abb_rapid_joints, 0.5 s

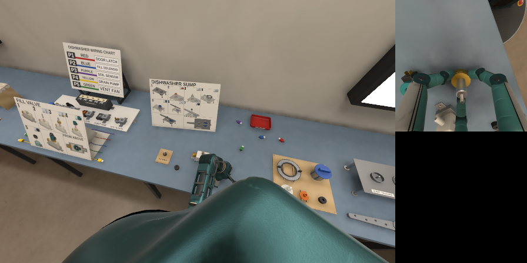R joints 63 6 87 -34 -76 -114, 194 -345 835, 2 3 -100, 59 81 4, 30, tips 0 -24 151, 20 12 151, -20 11 151. Torso joints 794. Base. Head -49 54. Camera 78 -54 1678, 38 -44 -81, -75 -66 0
MoveAbsJ [63.1,5.7,86.8,-34.0,-75.8,-113.6], vmax, fine, tool0;
g_MoveTo 29.7;
Set_thumb [0.0,-23.8,151.2];
Set_index [20.0,11.6,151.1];
Set_middle [-19.5,11.3,151.3];
Set_torso [793.5];
Set_base [0.0,0.0,0.0];
Set_head [-48.6,54.5];

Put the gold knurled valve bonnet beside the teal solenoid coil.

MoveAbsJ [63.0,6.2,86.0,-34.2,-76.7,-112.4], vmax, fine, tool0;
g_MoveTo 34.8;
Set_thumb [0.0,-27.4,151.0];
Set_index [22.8,12.6,150.9];
Set_middle [-21.2,12.6,151.6];
Set_base [-0.1,0.0,0.0];
